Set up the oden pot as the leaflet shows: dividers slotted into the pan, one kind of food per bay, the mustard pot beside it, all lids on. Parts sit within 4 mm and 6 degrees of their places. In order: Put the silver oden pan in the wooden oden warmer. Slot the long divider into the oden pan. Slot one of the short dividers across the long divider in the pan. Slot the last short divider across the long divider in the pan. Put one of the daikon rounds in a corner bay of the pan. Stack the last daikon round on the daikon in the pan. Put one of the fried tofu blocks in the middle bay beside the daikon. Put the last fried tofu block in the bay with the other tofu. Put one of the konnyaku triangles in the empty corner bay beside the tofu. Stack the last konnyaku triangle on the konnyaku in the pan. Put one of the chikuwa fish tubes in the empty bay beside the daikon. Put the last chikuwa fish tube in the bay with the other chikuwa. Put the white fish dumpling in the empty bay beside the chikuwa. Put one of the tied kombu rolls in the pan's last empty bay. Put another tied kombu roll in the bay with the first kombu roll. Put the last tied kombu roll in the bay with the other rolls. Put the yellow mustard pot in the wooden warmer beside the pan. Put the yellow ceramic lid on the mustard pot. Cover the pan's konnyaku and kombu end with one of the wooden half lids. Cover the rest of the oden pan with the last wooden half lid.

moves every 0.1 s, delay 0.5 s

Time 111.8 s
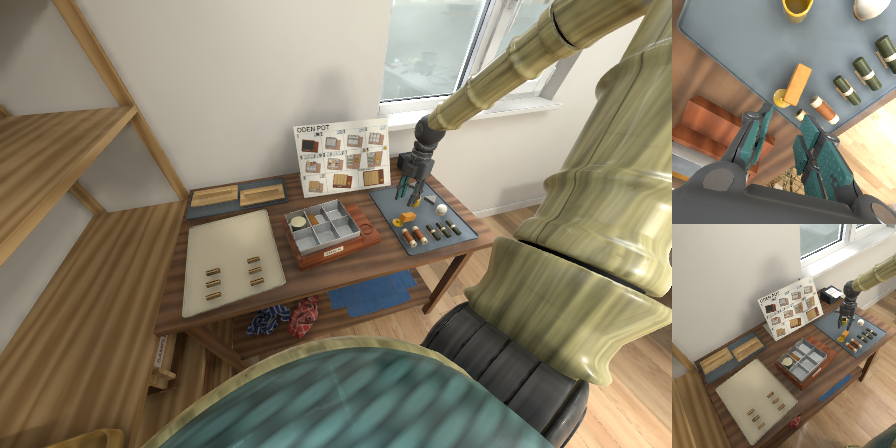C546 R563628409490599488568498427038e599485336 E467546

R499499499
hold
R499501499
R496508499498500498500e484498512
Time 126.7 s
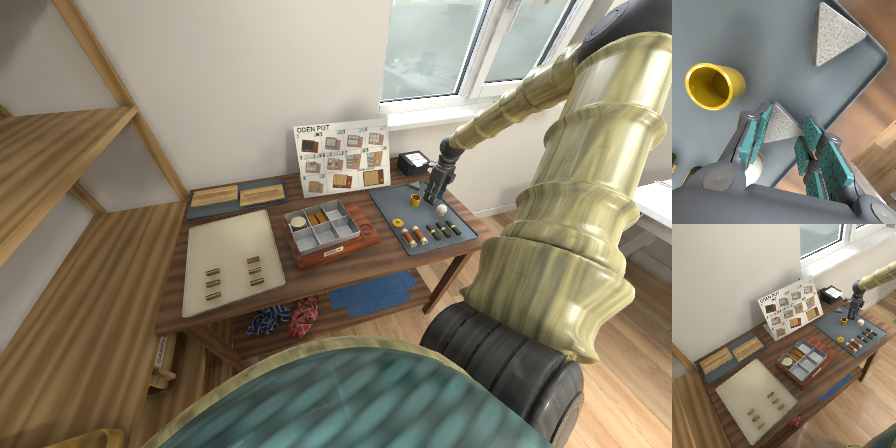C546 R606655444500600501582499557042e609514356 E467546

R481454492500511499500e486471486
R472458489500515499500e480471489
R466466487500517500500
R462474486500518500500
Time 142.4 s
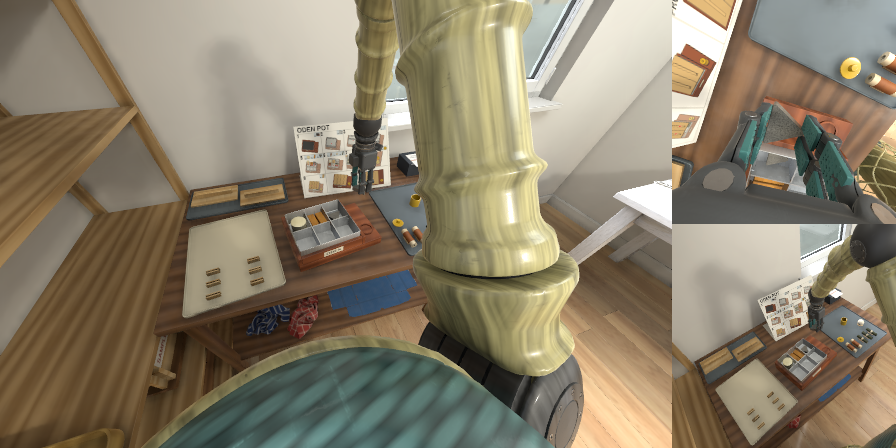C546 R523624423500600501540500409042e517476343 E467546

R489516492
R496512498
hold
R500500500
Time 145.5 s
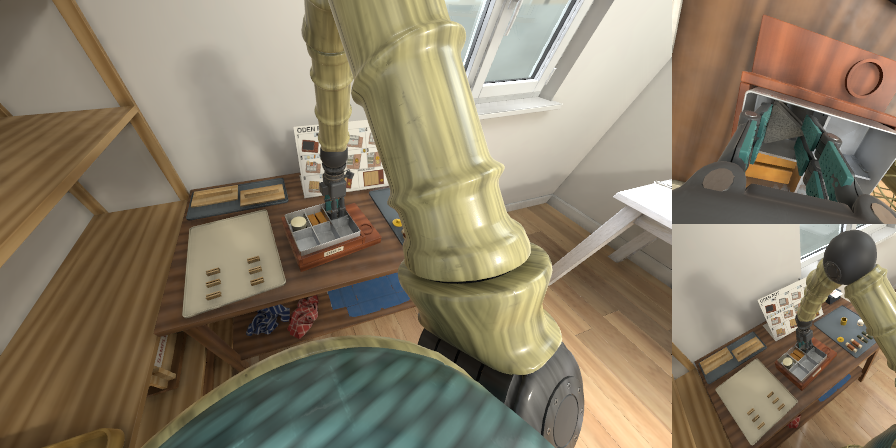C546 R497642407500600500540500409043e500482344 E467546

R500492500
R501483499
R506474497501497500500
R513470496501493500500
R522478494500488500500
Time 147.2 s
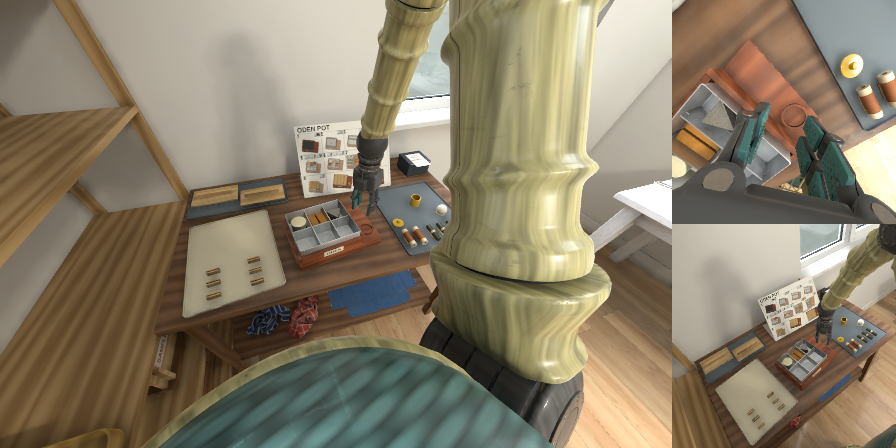C546 R523630400499600500581501442046e530469337 E467546

R529501491500482499500e533500495
R529500491500482499500e531500494
R528500492500482499500
R529502492500482499500
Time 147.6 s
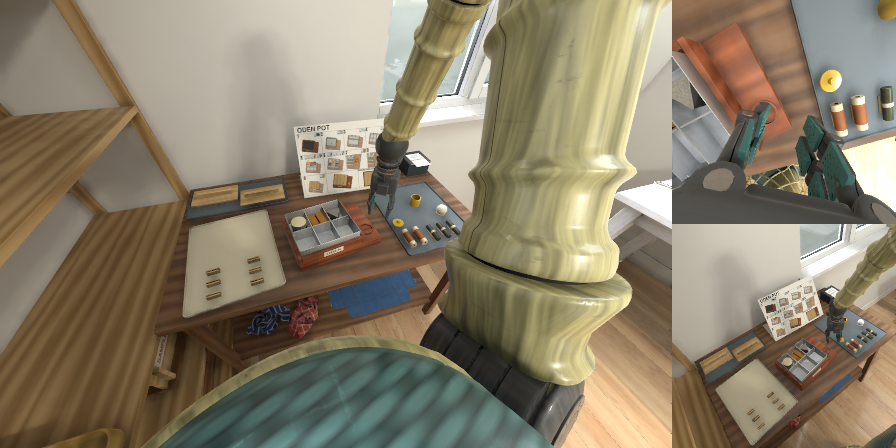C546 R538630396500600500596500470046e544468336 E467546

R529505492499482500500
R527513492500484500500
R524521493500487499500
R514521496500493499500
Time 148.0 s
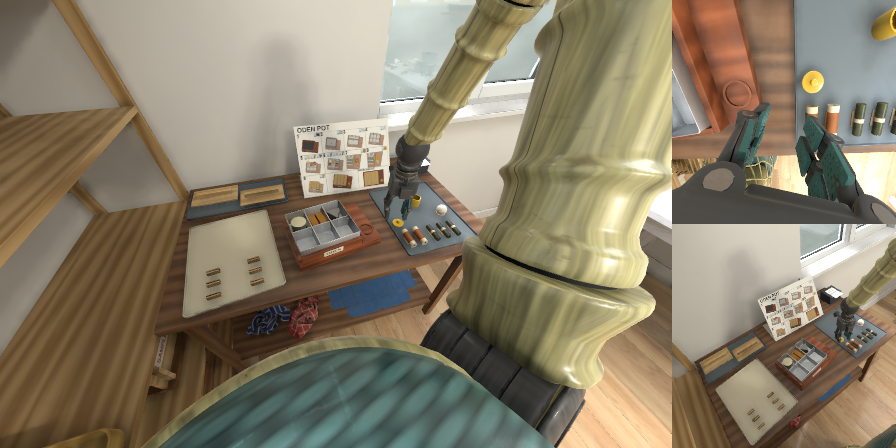C546 R552631392500600501600500498046e561468334 E467546

R504516499500498499500
R501509499
hold
hold
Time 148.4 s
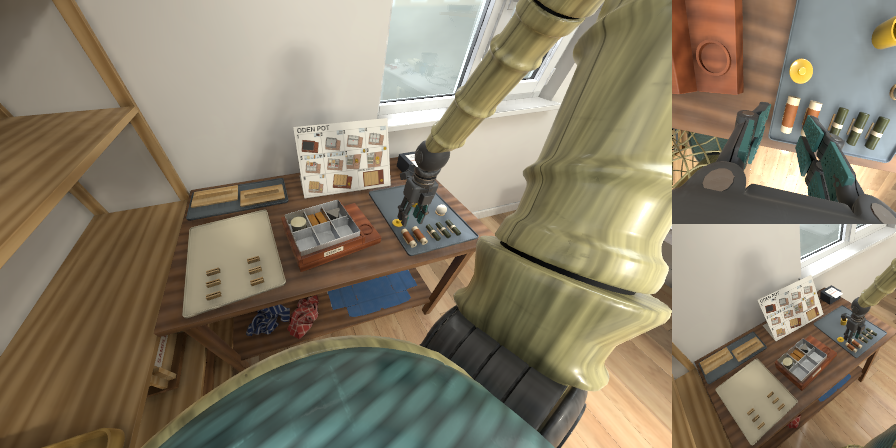C546 R563634389499600501598500522046e575470332 E467546

hold
hold
R500509499500500500489
R500519499
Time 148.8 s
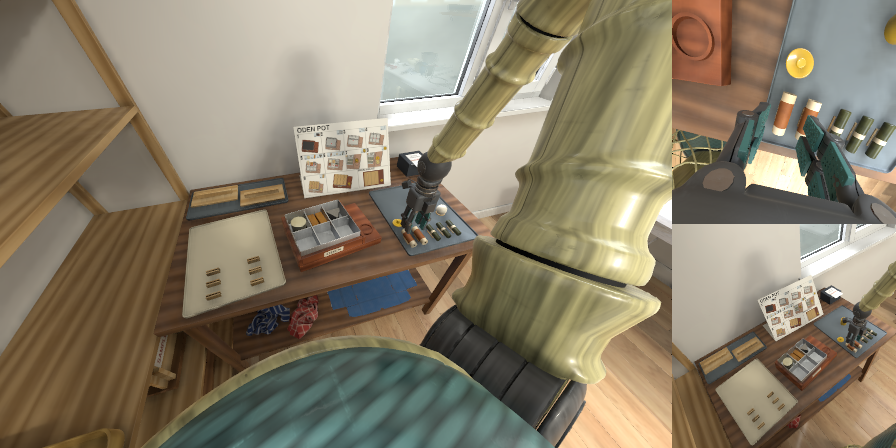C546 R567641388501600500596499528046e576474337 E467546

R500527499500500501500
R500529499
R500523499
R499514500
R499506499
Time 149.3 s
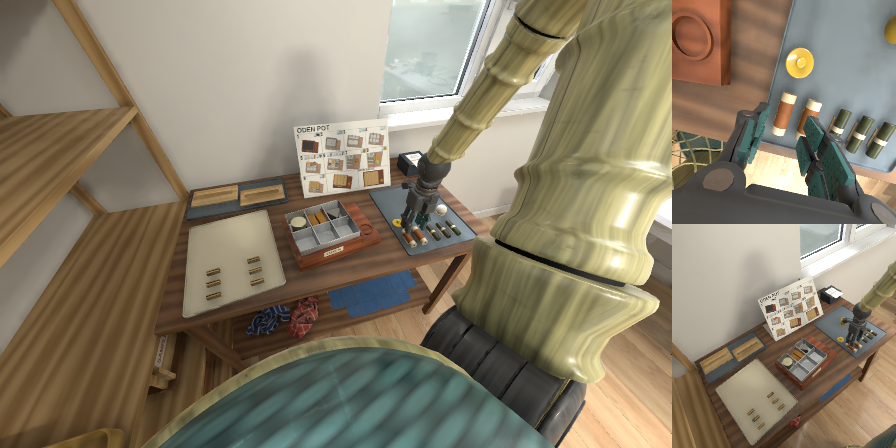C546 R567643388501600500596499528043e576475339 E467546

hold
hold
R500499500
hold
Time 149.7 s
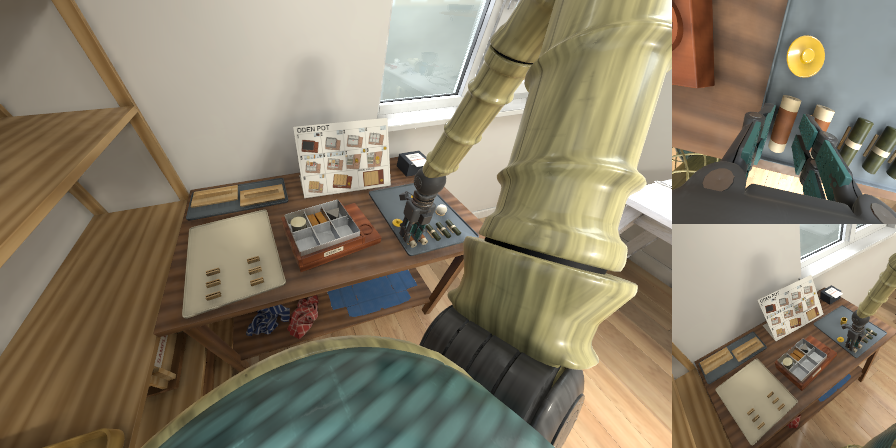C546 R567655388500600500596500528035e574483348 E467546

hold
R500500500500500500485
hold
hold
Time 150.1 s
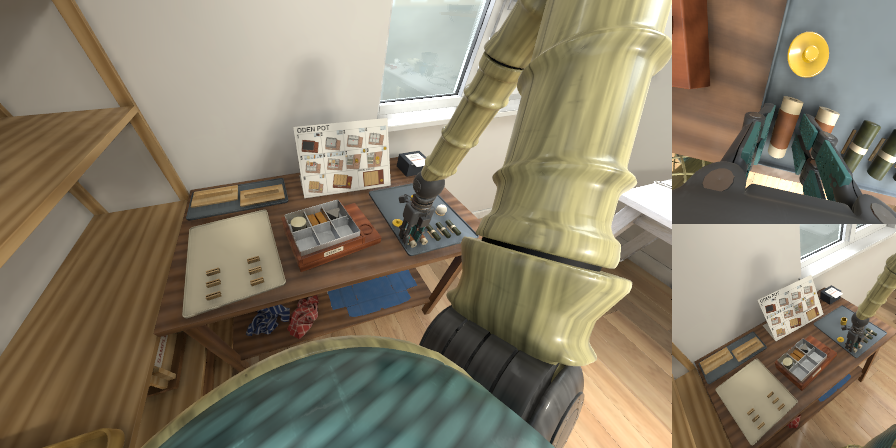C546 R567656388500600500596500528035e574484350 E467546

R499499499
R499495499
R500487500
R499476499
R496465499
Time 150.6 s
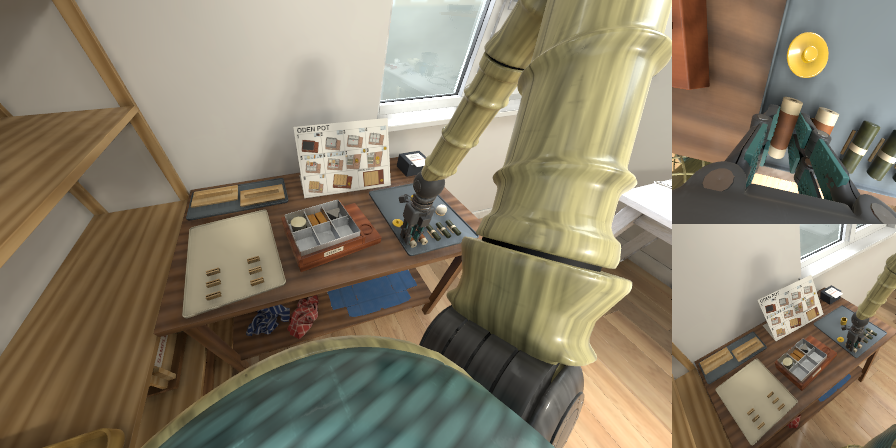C546 R567656388500600500596500528023e574484350 E467546

R490459498500499500500e504475465
R481457497500498500500e499474464
R471461495500498499500e489477470
R462468494499498499500e481481477
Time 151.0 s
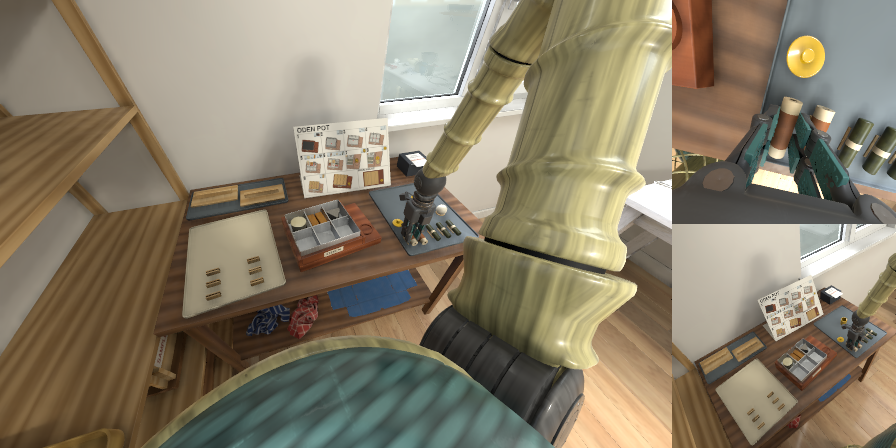C546 R567652388500600500596500528023e575482348 E467546

R455477493499498500500e477486485
R452485492500498501500e474489492
R451491491500497501500e472492497
R449496491e471496501
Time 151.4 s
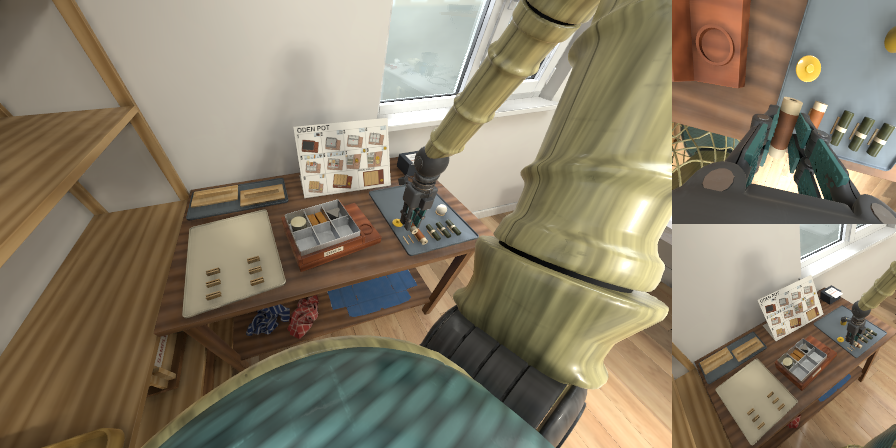C546 R561634387500600501595500530023e575471334 E467546

R448499491500498501500
R448500492500498501500
R449501491500498501500
R449501491500498501500
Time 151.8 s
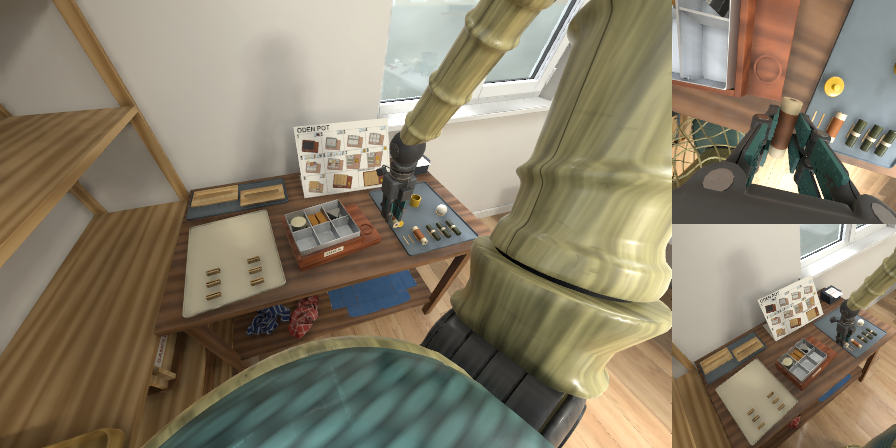C546 R544626384501600501595499532023e564464326 E467546

R449501492500498501500
R449501492499497501500
R448502491
R448502491500498501500
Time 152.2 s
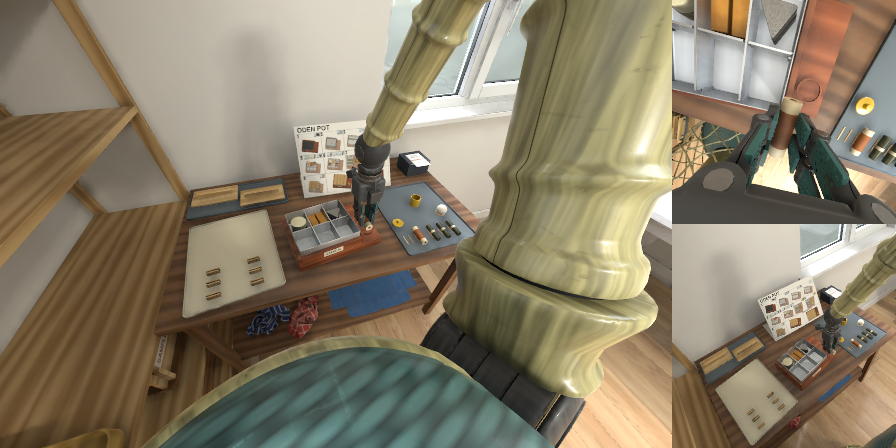C546 R521624380501600501593499535023e548462326 E467546

R451505492500498501500
R458511493
R470516495
R485517498
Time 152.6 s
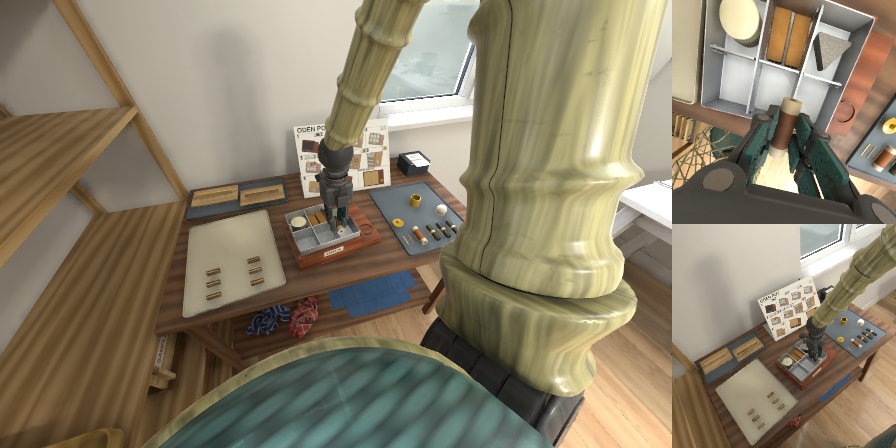C546 R499625377501600500592499539023e532463327 E467546

R495513499
hold
hold
hold
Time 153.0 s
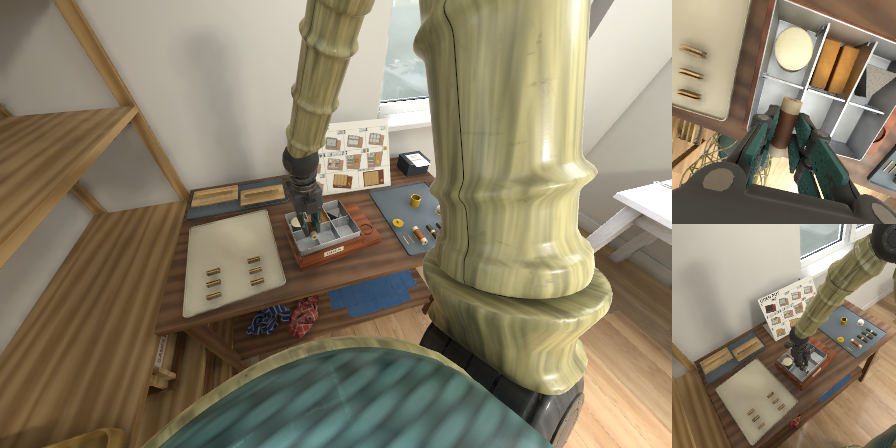C546 R476628373501600500591499541023e516465327 E467546

hold
R499506501
R499513501
R500520501501499500500
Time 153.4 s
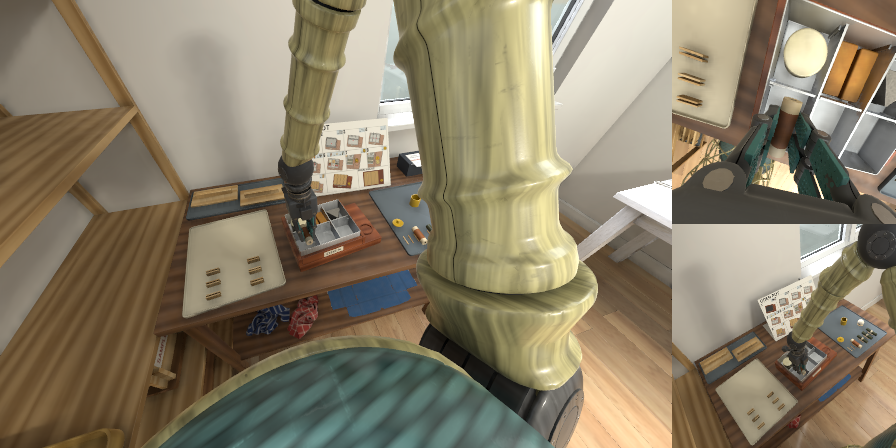C546 R474633372500600500591500541023e511468330 E467546

R500523500
R500521499
R500516500
R500511500
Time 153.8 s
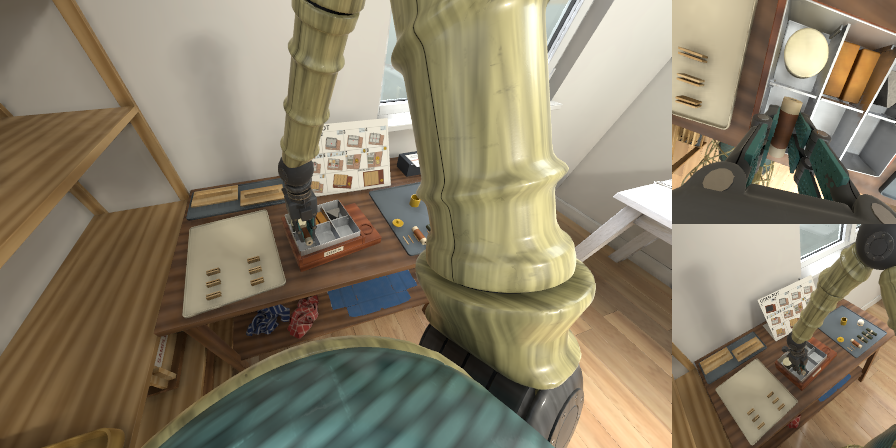C546 R474634373500600500591500541023e511469331 E467546

R500508500
R500504499
R500501499
hold
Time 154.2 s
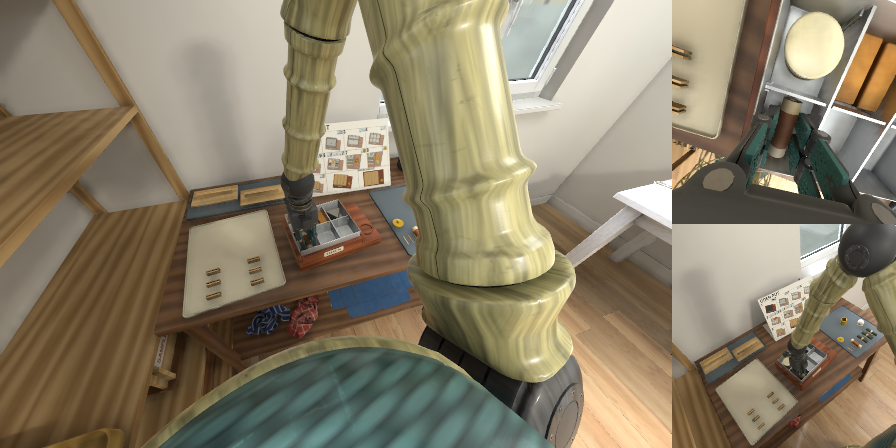C546 R474644373500600501591500542023e505475336 E467546

hold
R500500500500500500510
R500500500500500500504
R500499500
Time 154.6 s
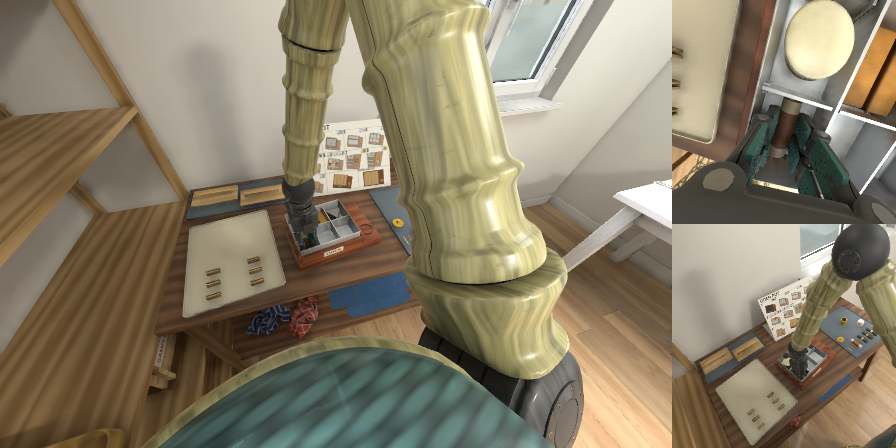C546 R474647373500600501591500542023e503477339 E467546

R500493500
R500486500
R500479499e516487489
R500474499e519485487
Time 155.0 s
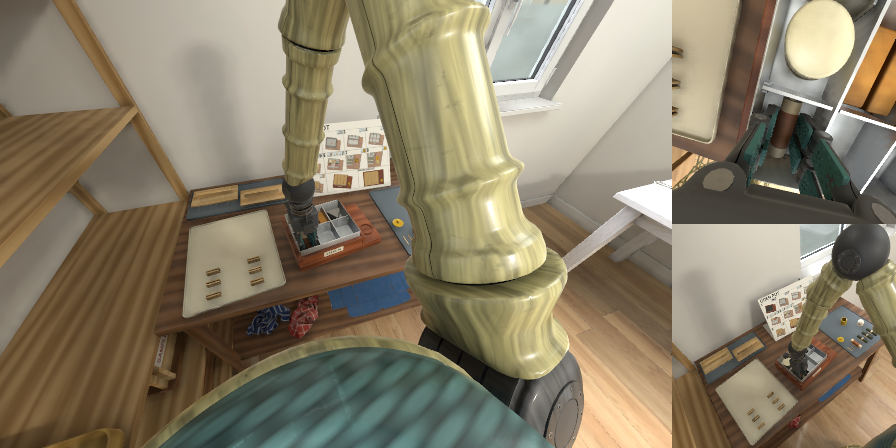C546 R474647373500600501591500542032e503477339 E467546

R500478500e514487488
R499484500
R499492500
hold
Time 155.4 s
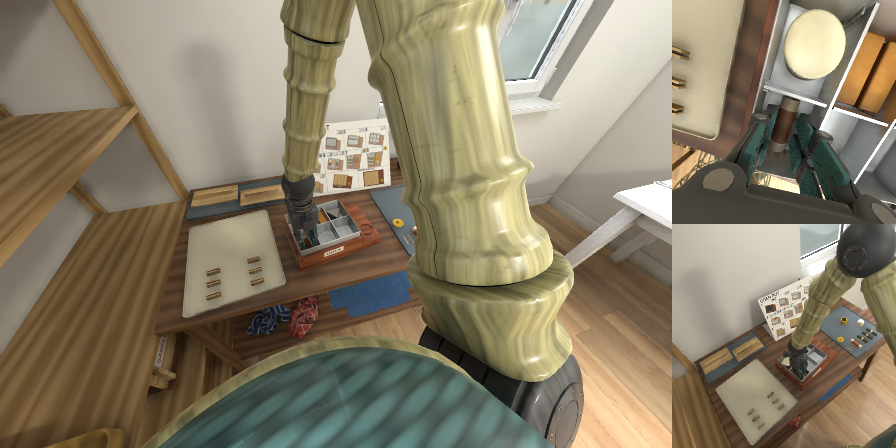C546 R474644373500600501591500542027e505475337 E467546

hold
R496501498500500500540
R492502495500500500540
R489505494500500500540
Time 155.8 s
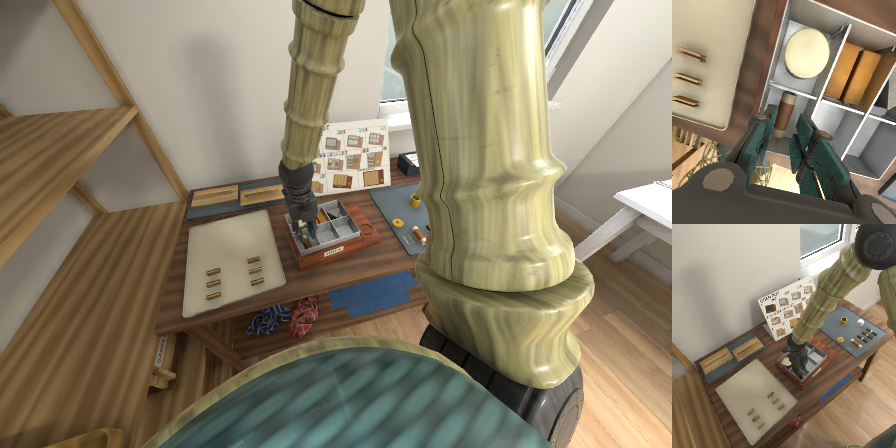C546 R474634373500600501591500542027e511469332 E467546

R489510495
R494520498499501500500
R498528500
R500526500
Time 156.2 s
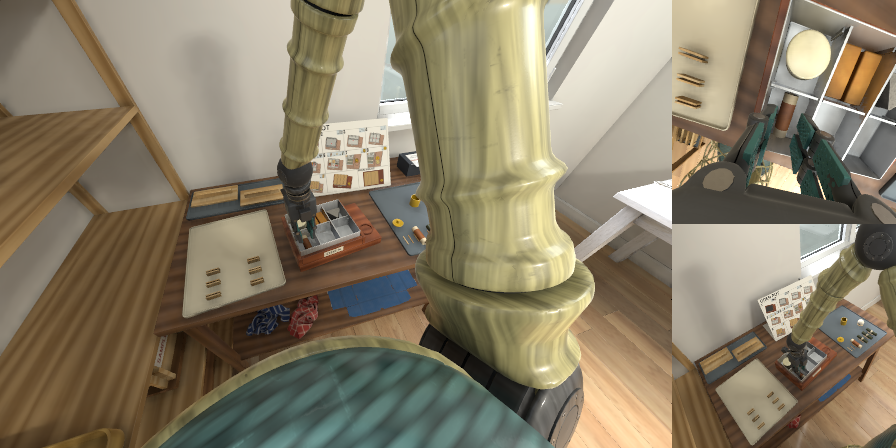C546 R473634372500600501591500542037e511469331 E467546

R500518499
R499509499
R498503499
R497501498
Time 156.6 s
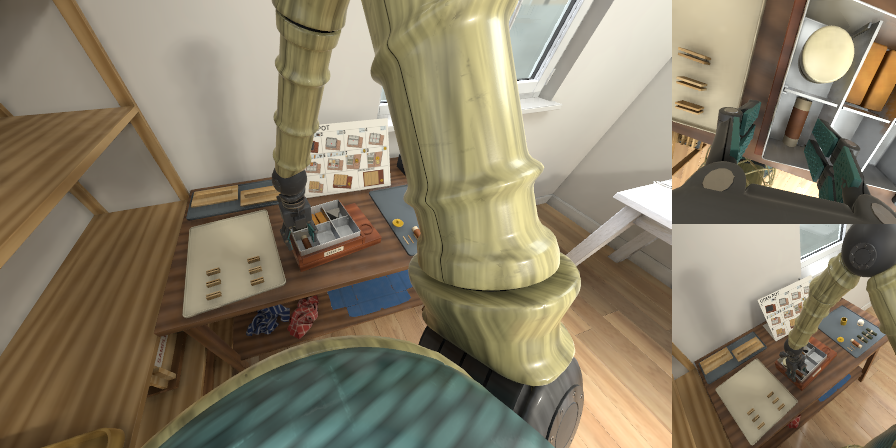C546 R469641371500600500591500541069e505473334 E467546

R495500497
R494500497
R494500497
R495500497
